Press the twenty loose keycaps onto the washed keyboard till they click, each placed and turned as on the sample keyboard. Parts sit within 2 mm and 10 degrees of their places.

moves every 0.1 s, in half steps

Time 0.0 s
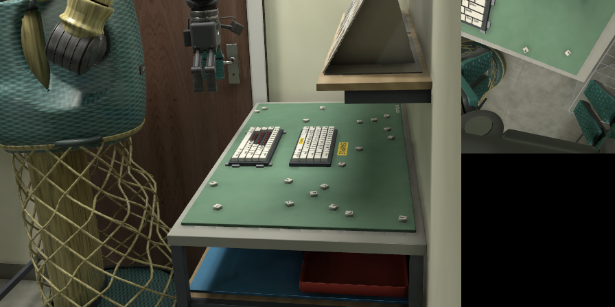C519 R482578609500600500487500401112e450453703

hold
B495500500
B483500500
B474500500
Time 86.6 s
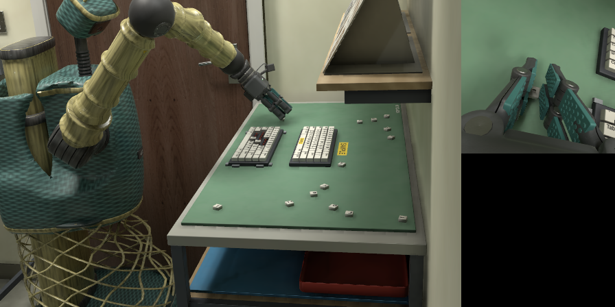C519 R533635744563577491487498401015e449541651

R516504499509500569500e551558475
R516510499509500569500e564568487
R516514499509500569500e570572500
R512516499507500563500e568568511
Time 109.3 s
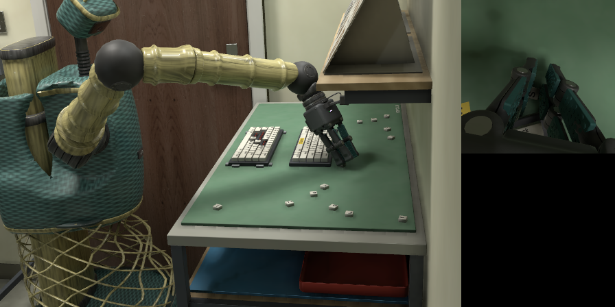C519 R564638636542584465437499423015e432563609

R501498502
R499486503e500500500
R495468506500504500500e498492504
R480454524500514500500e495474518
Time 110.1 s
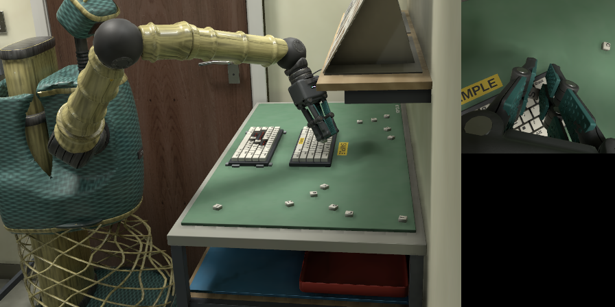C519 R552624652531584455418499442015e431552619

R430488589500544500500e510450564
R430496589498542501500e514454566
R430498592499542503500e515458567
R429500590501542502500e515460567
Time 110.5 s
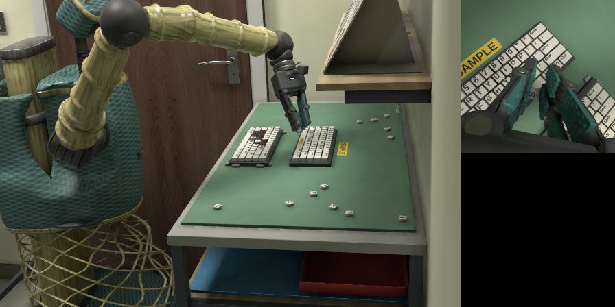C519 R539623669518583447406499467015e433542632

R429502590501542502500e513464569
R429504590501542502500e514468570
R430508592501542502500e516472569
R434516587501542502500e518476568
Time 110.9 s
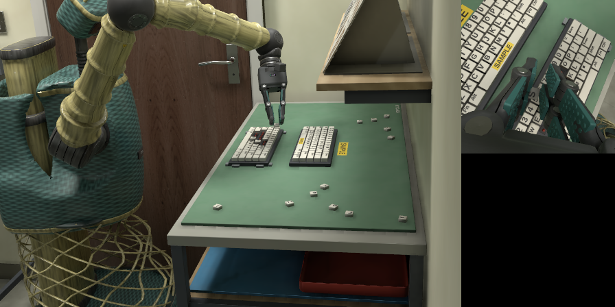C519 R524623688502583444400500497015e436534647

R438526579501540502500e520482561
R453532562501530502500e520492547
R468530542501520502500e517498532
R483526521501512502500e513504515
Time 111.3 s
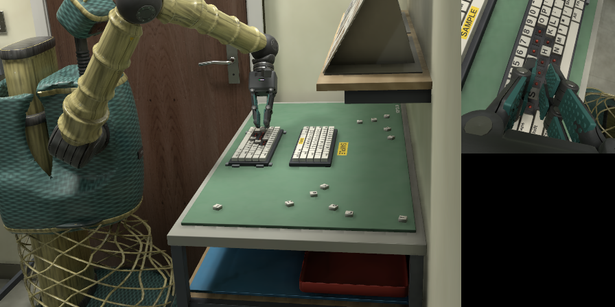C519 R513630702488583445402500520015e440532657

R495520506
R500514500
R500508500
hold
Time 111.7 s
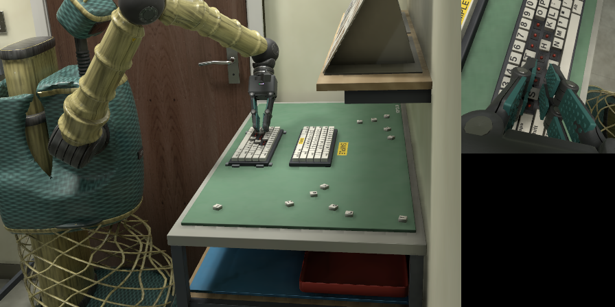C519 R513632702488583446402499521015e441533658

hold
hold
R500500500500500500510
hold
hold
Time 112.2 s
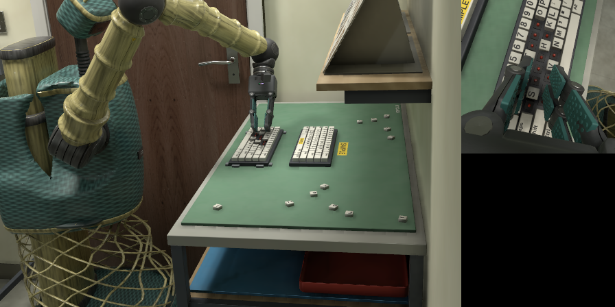C519 R513632702488583446402499521026e441533658

hold
R500498500502500499500
R500492500504500499500
R498490497517500496500
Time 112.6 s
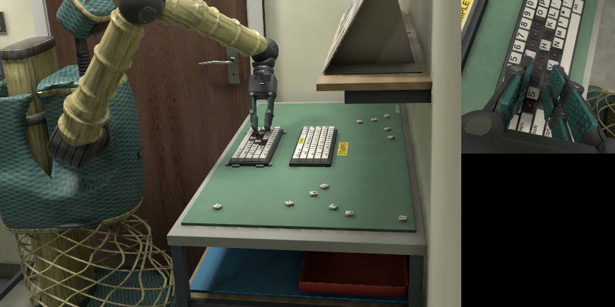C519 R513632702488584447402499521026e441533657

R497494492536500492496e468522408
R496502488549500490500e461542374
R498510487555500489500e459556366
R500510493548500492504e463554387
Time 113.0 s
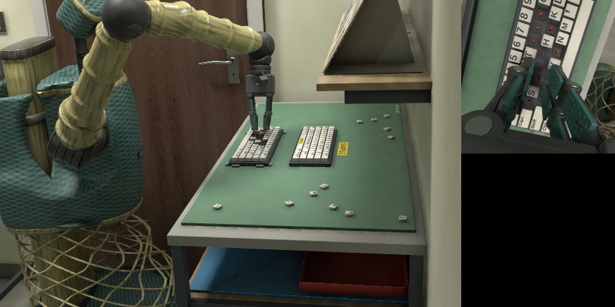C519 R512632700495597476402500521022e433540634

R498506497533500495500e475540425
R500506500518500498500
R500502500506500498500
hold
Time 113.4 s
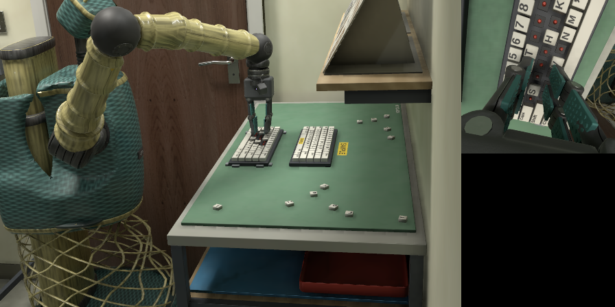C519 R512634700497600492402499521025e429546624

hold
hold
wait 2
R499500503500500500475
hold
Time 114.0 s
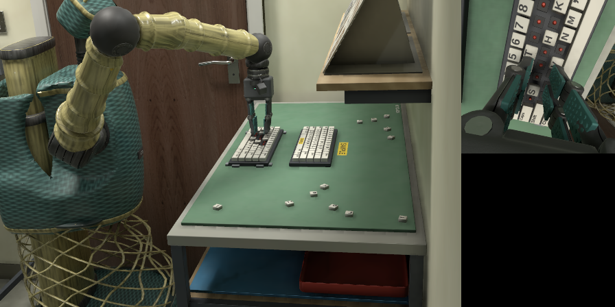C519 R512634700498600492402499521022e429546624

hold
hold
R500502500
R500510500
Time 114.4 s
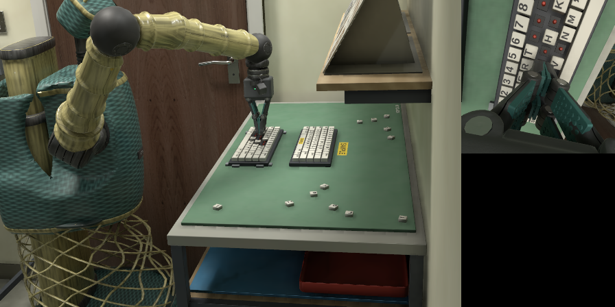C519 R512634700498600492402499521000e429546624

R500518500
R500522500
R500524500e508510494
R501532502
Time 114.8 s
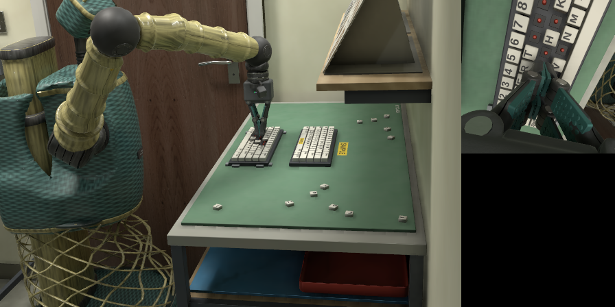C519 R512636700498600493402500521000e430546623

R501536502
hold
hold
R500504500
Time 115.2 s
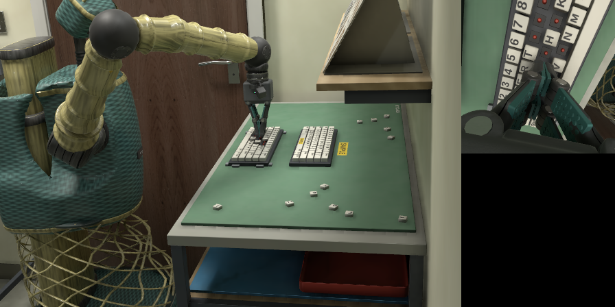C519 R512636700499600494402500521000e429547622

R501474502495498503524e498488511
R515452507494490502500e505488518
R534446511491476501500e520488530
R570462524486456500500e552492551
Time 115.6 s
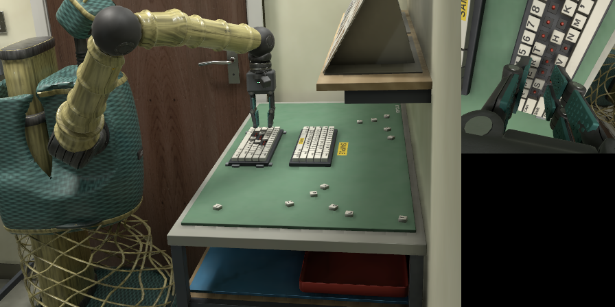C519 R516628701498599490401499512030e431545626

R600476536482438498500e576500569
R614488543479430498500e584508573
R618494545479428495500e580514571
R619496546480426489500e570518563
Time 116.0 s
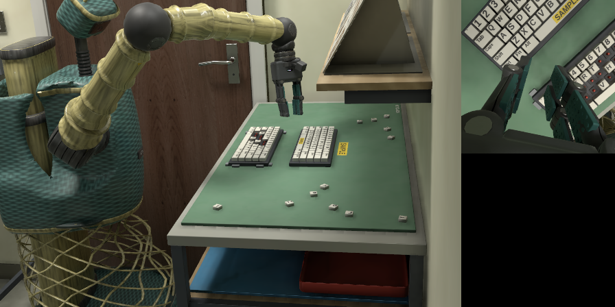C519 R536624707505598479405498470030e448547641

R619498546481426486500e561522553
R618498548484426484500e554526543
R616498549486426483500e549530532
R613506548488426479500e545536520
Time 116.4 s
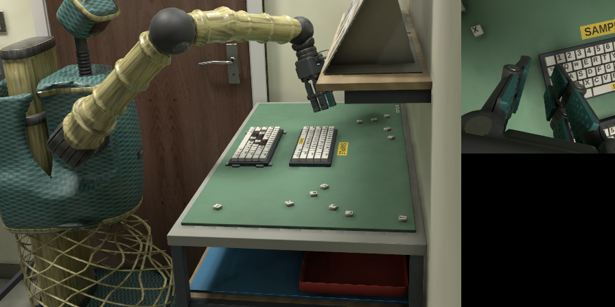C519 R562624717526593475434498425030e461552651

R612516547492426478500e542544508
R603528543495430479500e540552494
R588534539496438481500e537556487
R560528527499454484500e525544483
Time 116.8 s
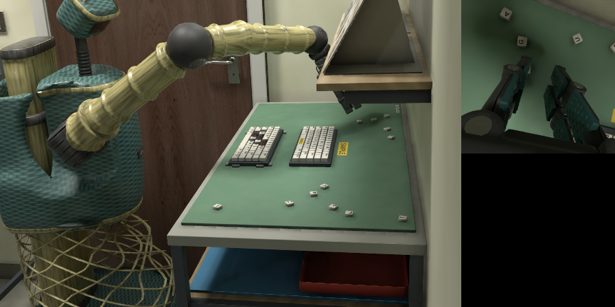C519 R584629727547588489481498402030e470563652

R535516515501472487500e511528485
R513506505
R504502502501496497500
hold
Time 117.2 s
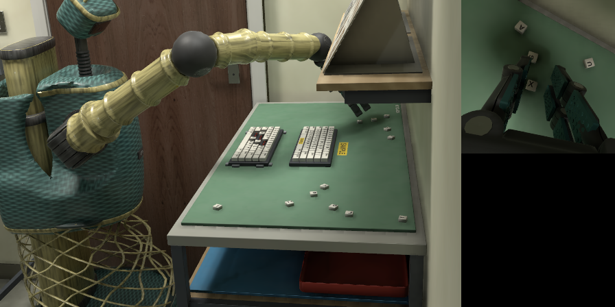C519 R591632730554584498498499400030e472567651

hold
R506506501500502500500
R511516502500504500500
R512524504500506500500
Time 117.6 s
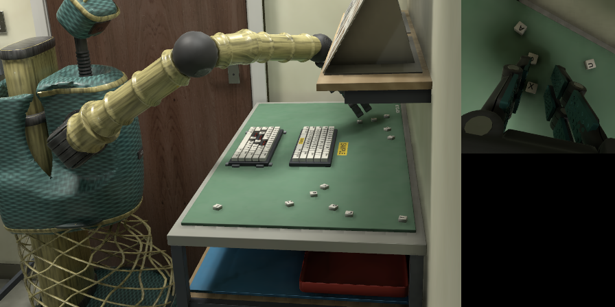C519 R592633730554584497497499400030e473567652

R511524502
R506516501500502500500
R503510501
hold
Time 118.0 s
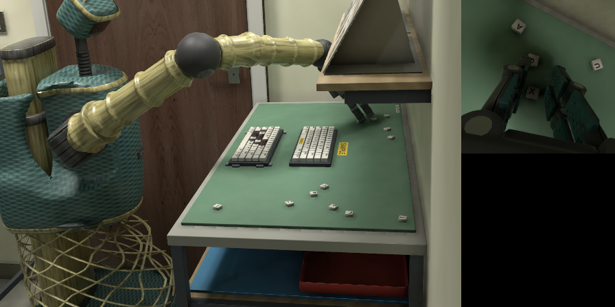C519 R594637730554584496495499400030e474568653

hold
R500500500500500500481
hold
hold
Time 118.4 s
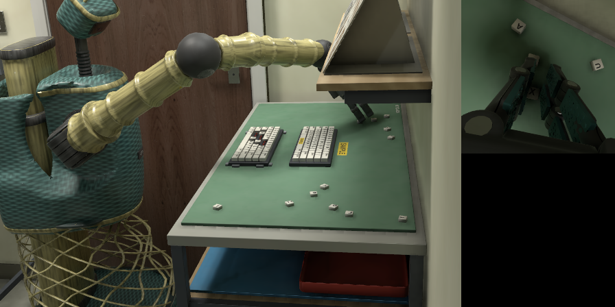C519 R594638730554584496495499400018e474568653

hold
hold
R498500501500500500494
R498502501
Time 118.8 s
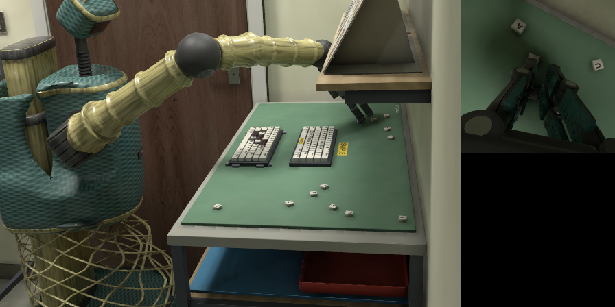C519 R594638730554584496495499400015e474568653

hold
hold
R497486499e499500496
R493470497500502500500e493492493
R470454489e476476483
